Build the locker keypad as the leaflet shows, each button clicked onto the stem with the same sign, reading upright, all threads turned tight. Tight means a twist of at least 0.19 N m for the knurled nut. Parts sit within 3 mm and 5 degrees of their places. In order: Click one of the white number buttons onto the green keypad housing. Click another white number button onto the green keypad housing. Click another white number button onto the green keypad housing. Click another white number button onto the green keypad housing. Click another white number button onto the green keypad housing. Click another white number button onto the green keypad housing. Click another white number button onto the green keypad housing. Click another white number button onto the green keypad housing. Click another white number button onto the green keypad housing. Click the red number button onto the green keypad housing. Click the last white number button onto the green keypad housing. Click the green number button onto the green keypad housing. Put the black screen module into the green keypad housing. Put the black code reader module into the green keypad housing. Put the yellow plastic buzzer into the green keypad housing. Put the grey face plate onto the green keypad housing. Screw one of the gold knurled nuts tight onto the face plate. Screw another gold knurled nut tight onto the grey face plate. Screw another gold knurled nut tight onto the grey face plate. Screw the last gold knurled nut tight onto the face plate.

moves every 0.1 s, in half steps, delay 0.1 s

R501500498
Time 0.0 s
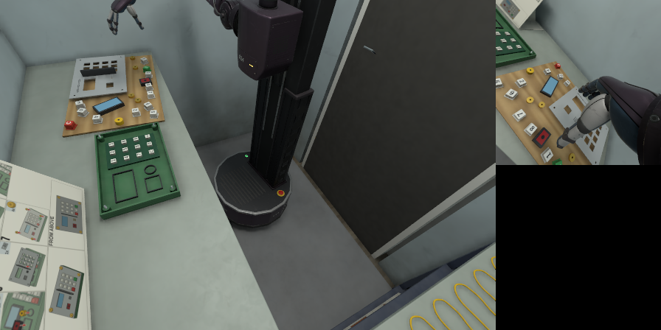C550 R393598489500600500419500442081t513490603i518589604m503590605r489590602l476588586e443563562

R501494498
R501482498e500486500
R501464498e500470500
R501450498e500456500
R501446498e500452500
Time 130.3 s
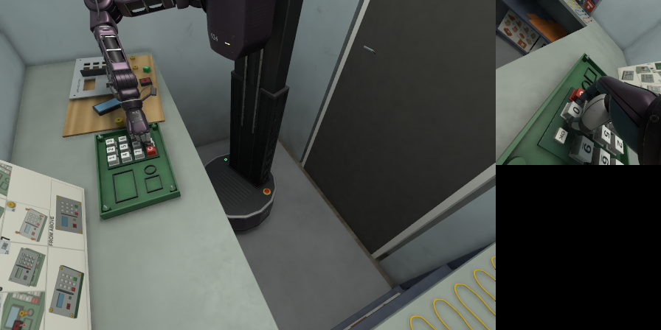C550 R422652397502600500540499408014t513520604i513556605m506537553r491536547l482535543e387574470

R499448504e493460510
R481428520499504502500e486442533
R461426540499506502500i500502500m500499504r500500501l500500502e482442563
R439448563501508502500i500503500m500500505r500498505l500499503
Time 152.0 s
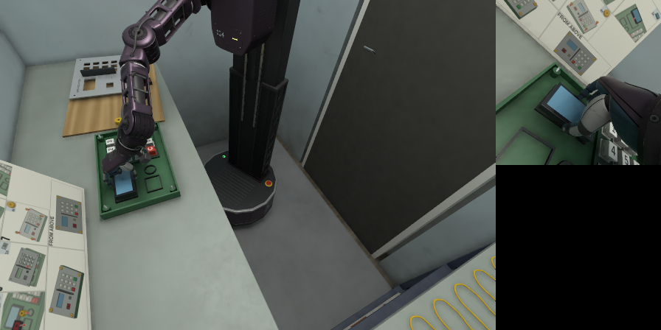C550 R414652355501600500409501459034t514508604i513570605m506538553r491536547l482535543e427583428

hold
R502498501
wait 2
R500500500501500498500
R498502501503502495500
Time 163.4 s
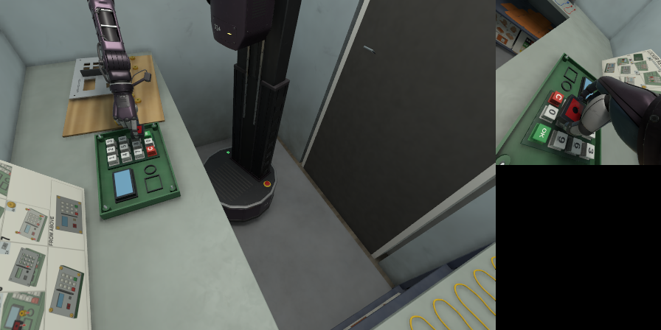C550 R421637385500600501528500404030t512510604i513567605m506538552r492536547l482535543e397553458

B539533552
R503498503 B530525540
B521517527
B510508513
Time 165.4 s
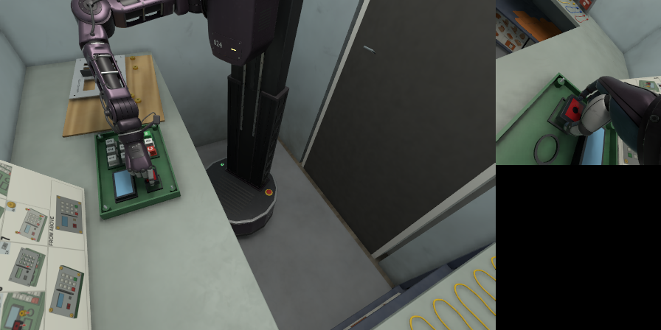C550 R435650358500600501540500409030t512510604i513567605m506538552r492536547l482535543e400566427

R504510501e502510499
hold
hold
hold
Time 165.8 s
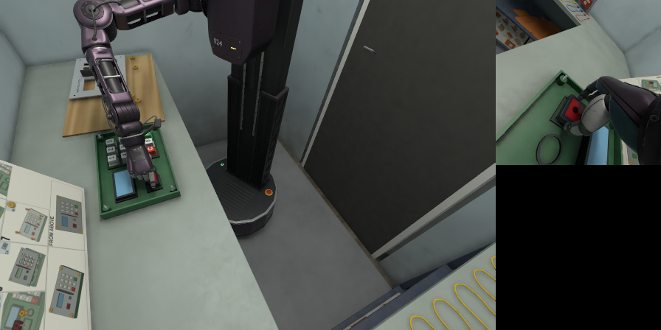C550 R435652358500600500541500409030t512510604i513567605m506538552r492536547l482535543e401569427

hold
R504500499504500501500
R504502499506500500500t502516498e506502492
R504506499506500500500e506510492
R502510501504500501500e502516499
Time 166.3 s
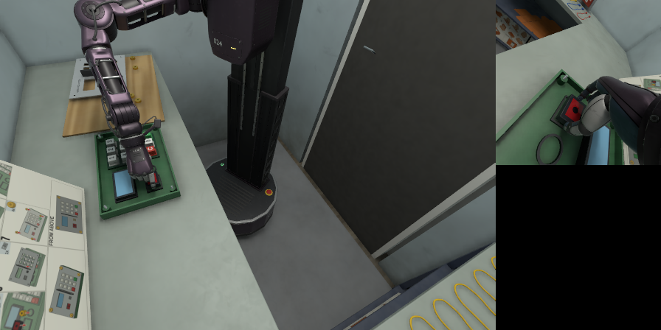C550 R435652358500600503541503409030t512510604i513567605m506538552r492536547l482535543e402569426

R499508498e503512497
R498502494e502510499
R501502496495500497500e499508502
R501504502491502496500e493510510
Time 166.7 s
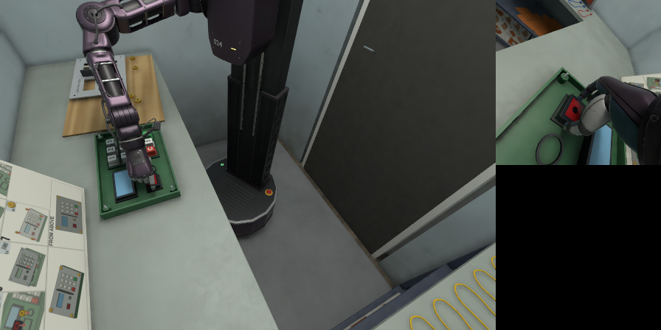C550 R435654357500600504541503409030t513510604i513567605m506538552r492536547l482535543e402571426

R503506503
R504506505496500499500
hold
hold
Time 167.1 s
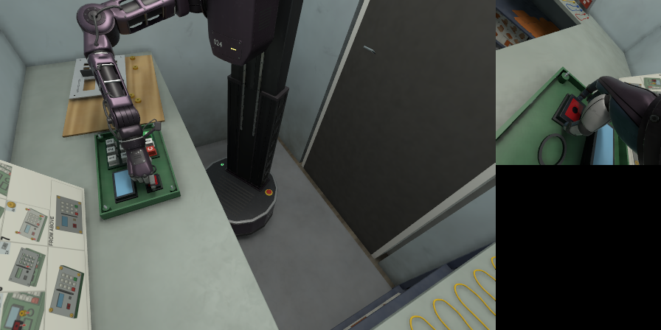C550 R435655358502600500540499408030t513510605i513567605m506538552r492536547l482535543e401573428

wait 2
Rt500512499i501488499
R504500499t500504500i500496500
R504498499t500499500i500501500
Rt500497500i500503500
R502492499t500495500i500505500
R502484499t500495500i500505500m500499504r500500501l500499503
R502462501t500498500m500499505r500499505
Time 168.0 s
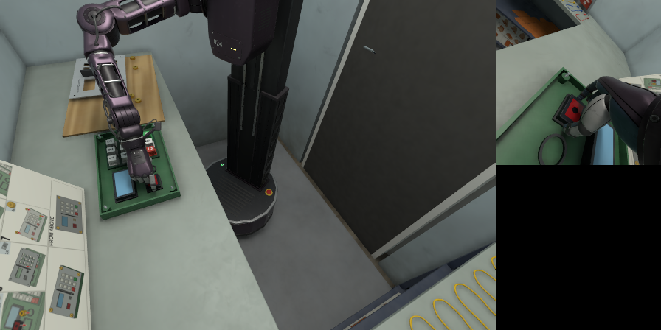C550 R435654358502600500540499408036t512506605i512572606m506538552r492536547l482535543e401572428

R499440504i500501500m500500505r500499504l501498505
R482420524498498501500m500500505r500499506l500500503
R460416549498496501500m499500505l500500503
R434442576501494502500r500499504
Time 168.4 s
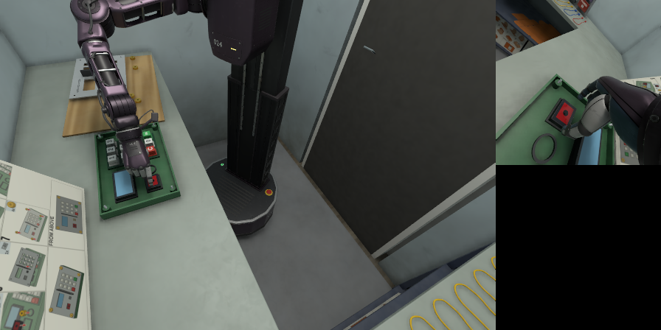C550 R433642360501600499541498409038t512505605i512574606m506537559r492534552l482533548e395563434

R418474593502492501500r500500502
R410496602502490499500m500500501l501499501e453492608
R410500602502490499500l501499501
R410500602501492502500
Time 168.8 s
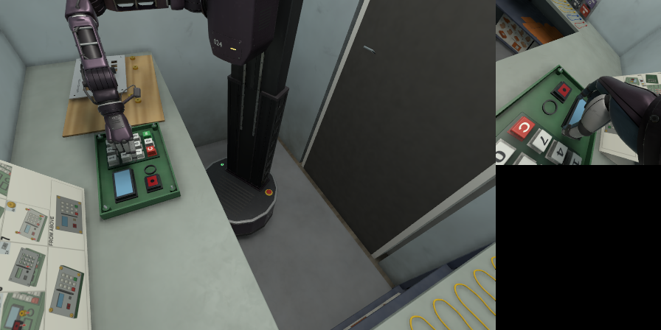C550 R416637377501600499546499411038t512505605i512574606m505537562r492534555l482533549e386560455

R412502603501492502500
R410500602500492500500
R410500602502492499500
R409500600502492501500
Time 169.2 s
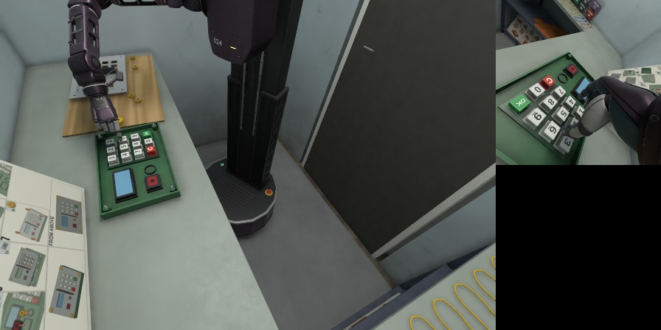C550 R399637397501600499550499413038t512505605i512574606m505537562r492534555l482533550e384564478

R413500597501492502500
R429500580501492502500
R450500558
R475500530
